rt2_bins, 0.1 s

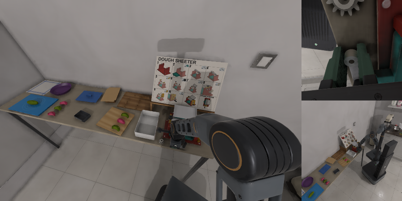R 331 257 17, -1 -1 -100, 94 34 -1, 19. Base. Head 33 44. Camera 9 212 669, 60 39 -69, 55 -84 0

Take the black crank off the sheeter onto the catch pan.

0 128 128 126 128 128 128 254 128 128 128 128 128
